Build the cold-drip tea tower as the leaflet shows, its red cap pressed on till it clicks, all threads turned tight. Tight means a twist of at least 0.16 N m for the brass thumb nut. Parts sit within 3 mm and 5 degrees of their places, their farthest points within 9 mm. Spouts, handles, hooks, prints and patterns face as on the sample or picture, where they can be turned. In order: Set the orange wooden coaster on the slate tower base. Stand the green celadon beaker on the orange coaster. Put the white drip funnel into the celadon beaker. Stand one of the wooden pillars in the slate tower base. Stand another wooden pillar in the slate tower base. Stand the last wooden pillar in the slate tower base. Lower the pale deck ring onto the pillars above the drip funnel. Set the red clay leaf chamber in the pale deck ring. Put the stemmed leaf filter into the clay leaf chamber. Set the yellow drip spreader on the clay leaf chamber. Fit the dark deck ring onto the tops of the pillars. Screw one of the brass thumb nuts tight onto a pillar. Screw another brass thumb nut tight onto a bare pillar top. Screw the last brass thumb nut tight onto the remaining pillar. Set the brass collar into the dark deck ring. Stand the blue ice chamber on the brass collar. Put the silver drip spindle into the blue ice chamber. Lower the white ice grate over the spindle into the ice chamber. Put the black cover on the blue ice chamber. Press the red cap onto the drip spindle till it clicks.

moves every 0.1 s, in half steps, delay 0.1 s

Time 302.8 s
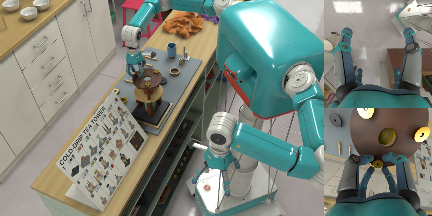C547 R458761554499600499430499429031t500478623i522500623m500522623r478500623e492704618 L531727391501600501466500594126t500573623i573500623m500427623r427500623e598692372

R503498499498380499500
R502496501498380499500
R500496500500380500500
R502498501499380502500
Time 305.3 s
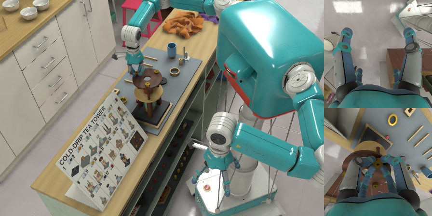C547 R458761553500600499558501581018t500484623i515500623m500516623r484500622e492701617 L531727391501600501466500594126t500573623i573500623m500427623r427500623e598692372

R502498501500508500500t500514492i481500488m500480488r519500489
R502496501500550500500t500515491i479500487m500478486r521500488
R502496501500594500500t500516490i477500485m500476484r523500486
R500498500500616500500t500517490
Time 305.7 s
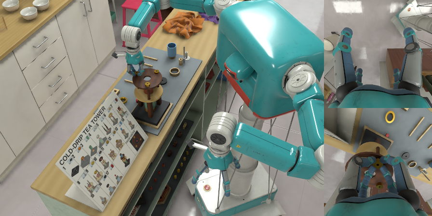C547 R458761554500600499576500565017t500485622i515500622m500515622r484500622e492701617 L531727391501600501466500594126t500573623i573500623m500427623r427500623e598692372

R500498500500620500500i476500484m500475484r523500485e501498503
R502498501500620500500t500517490i475500484m500474483r524500485
R502498501500622500500
R500498500500622500500
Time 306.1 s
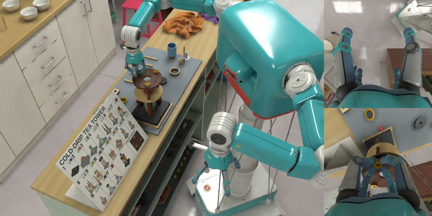C547 R458762553500600499596500471017t500485622i515500622m500515622r484500622e492702618 L531727391501600501466500594126t500573623i573500623m500427623r427500623e598692372

R500498500502622501500
R502498501502622501500
R502498501500622500500e500500500
R500498500500622500500
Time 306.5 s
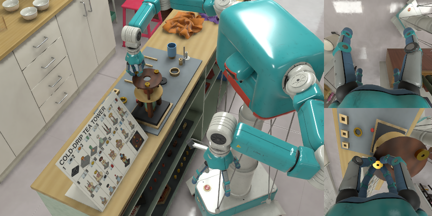C547 R458762553499600499548500412017t500485622i515500622m500515622r484500622e492703618 L531727391501600501466500594126t500573623i573500623m500427623r427500623e598692372

R500498500500622500500
R500498500500622500500
R502498501500622500500
R502498501500622500500e500502500
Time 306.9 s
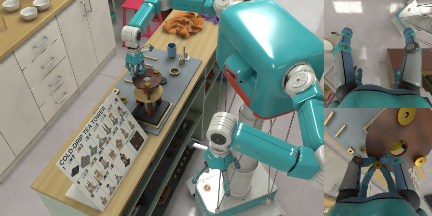C547 R458762553499600499462499408017t500485622i515500622m500515622r485500622e492704618 L531727391501600501466500594126t500573623i573500623m500427623r427500623e598692372

R502498501500622500500
R500498500500622500500
R500498500500622500500
R501498503500622500500e500500500
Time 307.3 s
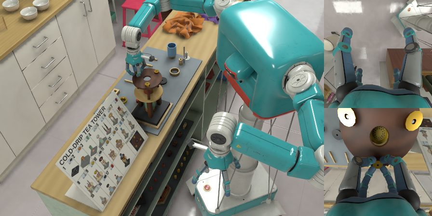C547 R458762553499600499404499472017t500485622i515500622m500515622r484500622e492705617 L531727391501600501466500594126t500573623i573500623m500427623r427500623e598692372

R501498503500622500500
R502498501500622500500
R502498501500622500500
R502498501500622500500
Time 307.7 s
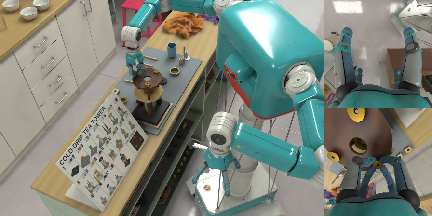C547 R458762553500600499418500557017t500485622i515500622m500515622r484500622e492705617 L531727391501600501466500594126t500573623i573500623m500427623r427500623e598692372

R502498501500622500500
R502498501500622500500e500502500
R502498501500614500500
R502498501500572500500
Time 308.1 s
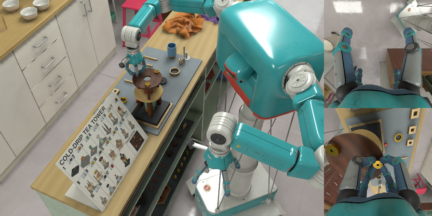C547 R458762553500600499493501600017t500485622i515500622m500515622r484500622e492707618 L531727391501600501466500594126t500573623i573500623m500427623r427500623e598692372

R502498501500528500500
hold
hold
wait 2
R500500500
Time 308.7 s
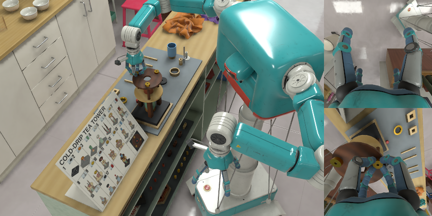C547 R458762553500600499515501599017t500485622i515500622m500515622r484500622e493707618 L531727391501600501466500594126t500573623i573500623m500427623r427500623e598692372

hold
Rt500518489r525500484
R502500501
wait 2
R502500501500492500500t500509495i487500493m500486492r513500493
R502500501500478500500t500500501i499500500m500499500r501500500
R502500501500440500500t500498500i501500500m500501500r499500500
R502500501500402500500t500497500i502500500m500502500r498500500
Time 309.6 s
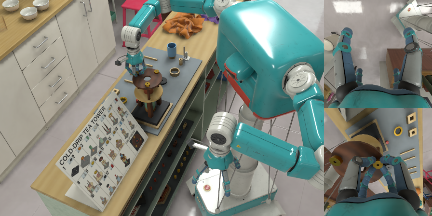C547 R458762553500600499508501600018t500484622i515500622m500516622r484500622e492707618 L531727391501600501466500594126t500573623i573500623m500427623r427500623e598692372

R500500500500382500500t500497500i503500500m500503500r497500500
R500498500500378500500t500497500m500503500r497500500e498488499
R502496501499380502500i503500500r497500500
R502496501499380502500i503500500m500503500r499500500
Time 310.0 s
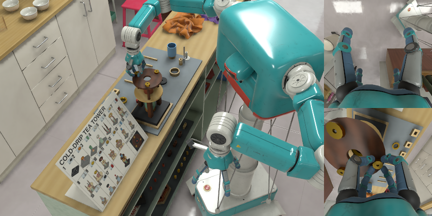C547 R458762553500600500435500576025t500481623i518500623m500519623r481500622e492706617 L531727391501600501466500594126t500573623i573500623m500427623r427500623e598692372

R502498501500380500500t500498500r499500500
R502498501500380500500i502500500m500502500r499500500
R502498501500380500500r498500501
R502496501500378500500i501500500
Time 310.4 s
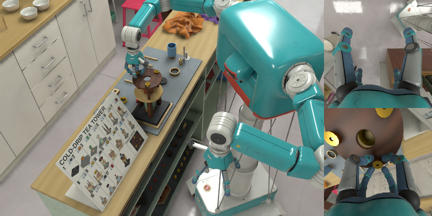C547 R458762553499600499400499498029t500479623i521500623m500521623r479500622e492705618 L531727391501600501466500594126t500573623i573500623m500427623r427500623e598692372

R502496501500378500500
R502496501500380500500m500501500e497490497
R500498500500380500500
R500496500500380500500
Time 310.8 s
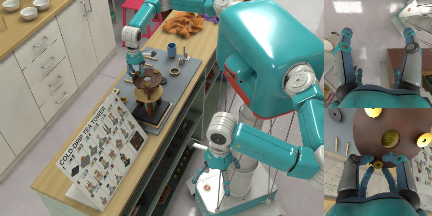C547 R458762553499600499438499421030t500478623i522500623m500522623r478500623e492704618 L531727391501600501466500594126t500573623i573500623m500427623r427500623e598692372

R502498501500380500500
R502498501500380500500
R502498501500380500500
R502498501500380500500e501492503
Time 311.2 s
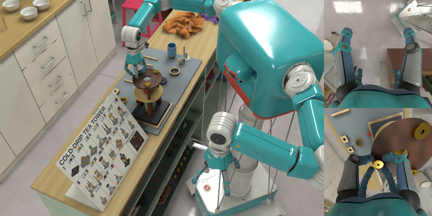C547 R458762553500600499521499402031t500478623i522500623m500523623r478500623e492703618 L531727391501600501466500594126t500573623i573500623m500427623r427500623e598692372

R502496501500378500500
R502496501499378502500
R502498501500380500500
R502498501500380500500
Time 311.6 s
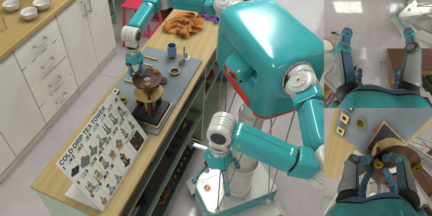C547 R458762553500600499589500455031t500478623i522500623m500523623r478500623e492702618 L531727391501600501466500594126t500573623i573500623m500427623r427500623e598692372

R500496500500380500500
R502498501500380500500
R502498501500380500500e501492503
R502498501500388500500
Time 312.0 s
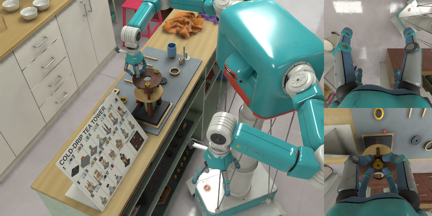C547 R458762553500600500592500540031t500478623i522500623m500523623r478500623e492702617 L531727391501600501466500594126t500573623i573500623m500427623r427500623e598692372

R500496500500428500500
hold
R502496501498496499500
hold
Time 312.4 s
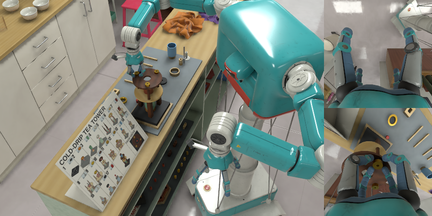C547 R458762553500600500558500581031t500478623i522500623m500523623r478500623e492701617 L531727391501600501466500594126t500573623i573500623m500427623r427500623e598691372

hold
Rt500503500i497500500m500497500r504500500
R502498501t500504500i496500500m500496500r505500500
Rm500496500
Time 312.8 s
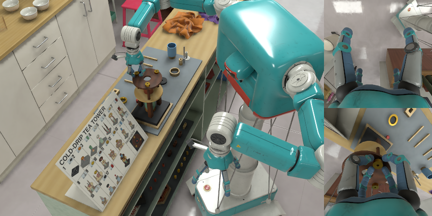C547 R458762553500600499558501581029t500479623i521500623m500522623r479500623e492701617 L531727391501600501466500594126t500573623i573500623m500427623r427500623e598691372

Rt500504500i496500500m500496500r505500500
Rt500504500i496500500m500496500r504500500
Rt500502500i498500500m500498500r501500499
Rt500506497i490500495m500489495r513500494
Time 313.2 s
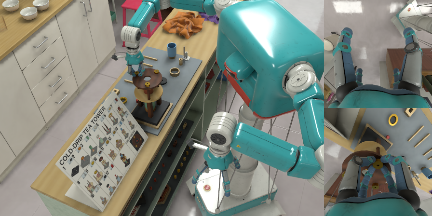C547 R458762553500600499558501581021t500484623i517500623m500518623r482500623e492701617 L531727391501600501466500594126t500573623i573500623m500427623r427500623e598691372

Rt500513492i481500488m500480488r522500487
R502498501500508500500t500514492i479500487m500478487r524500486
R502496501502550501500i481500489m500480488r522500487
R502496501502594501500
R502496501499616502500i481500489m500480488r522500487
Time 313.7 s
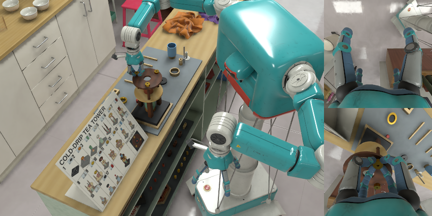C547 R458762553500600499569500572017t500485622i515500621m500516622r484500623e492701617 L531727391501600501466500594126t500573623i573500623m500427623r427500623e598691372

R502496501499620502500e502498505
R502496501500622500500
R502496501500622500500
R503496499500622500500t500514492i479500488m500478487r524500486
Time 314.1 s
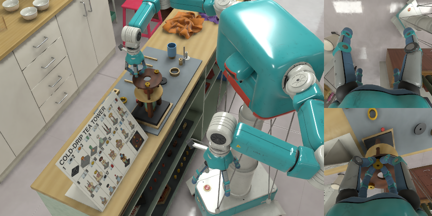C547 R458762554500600499598500482017t500485622i515500621m500516622r484500622e492702618 L531727391501600501466500594126t500573623i573500623m500427623r427500623e598692372

R503496499500622500500t500513492i481500489m500480488r522500487
R502496501500622500500
R500496500500622500500e500498500
R500496500500622500500
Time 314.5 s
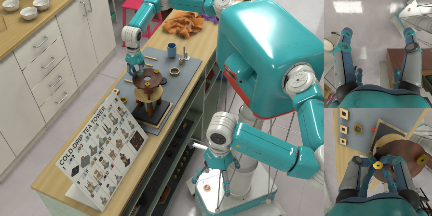C547 R458762554499600499558499418017t500485622i515500622m500516622r485500622e492703618 L531727391501600501466500594126t500573623i573500623m500427623r427500623e598692372

R502496501500622500500t500514492i479500488m500478487r523500486
R502496501500622500500
R502496501500622500500
R502496501500622500500e500500500
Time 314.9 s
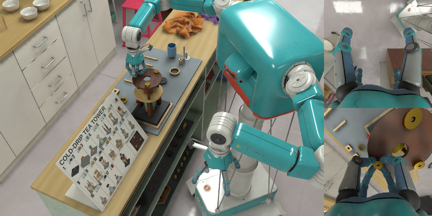C547 R458762553499600499472499404017t500485622i515500622m500516622r485500622e492704618 L531727391501600501466500594126t500573623i573500623m500427623r427500623e598692372

R502496501500622500500
R500496500500622500500
R500496500500622500500
R502496501500622500500
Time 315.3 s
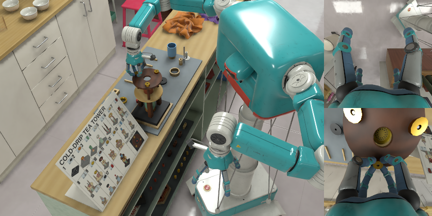C547 R458762553499600500408499462017t500485622i515500622m500516622r485500622e492705618 L531727391501600501466500594126t500573623i573500623m500427623r427500623e598692372

R502496501500622500500e501500503
R502496501500622500500
R502496501500622500500
R502496501500622500500
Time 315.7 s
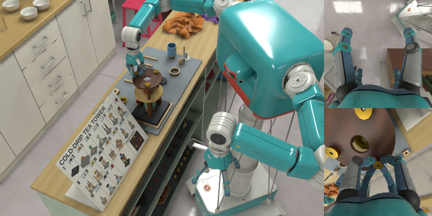C547 R458762553500600500412500548017t500485622i515500622m500516622r485500622e492705617 L531727391501600501466500594126t500573623i573500623m500427623r427500623e598692372

R502496501499624502500
R502496501499624502500t500516490i476500484m500475484r526500482e500500500
R502496501500614500500t500518488i473500481m500473481r529500479
R502496501500572500500t500520487i471500479m500470479r531500477
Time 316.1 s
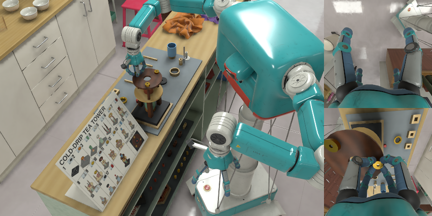C547 R458762553499600499493501600017t500485621i515500622m500516622r485500622e492707618 L531727391501600501466500594126t500573623i573500623m500427623r427500623e598692372

R502496501500528500500t500521486m500470478
Ri470500478m500469477r532500476
hold
hold
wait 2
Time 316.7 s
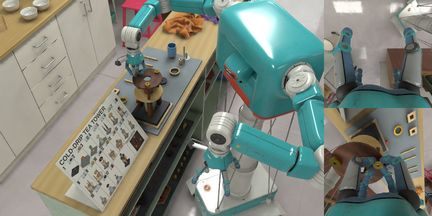C547 R458762553500600499513501599017t500486621i515500621m500515622r485500622e492707618 L531727391501600501466500594126t500573623i573500623m500427623r427500623e598692372

R502494501500504500500
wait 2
Rt500511494i483500491m500483491r518500490
Rt500499500i499500500m500499500r501500500
Rt500498500i501500500m500501500r499500500
R502494501t500498500i502500500m500502500r498500500
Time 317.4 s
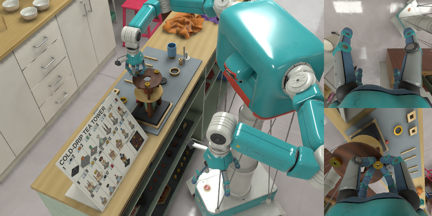C547 R458762553500600499514501599018t500485622i515500622m500516622r484500623e492707618 L531727391501600501466500594126t500573623i573500623m500427623r427500623e598692372

Rt500497499i503500499m500503499r497500499
Rt500492500i509500500m500508500r491500500
Rt500484501i517500500m500517500r483500500
Ri516500501m500515501
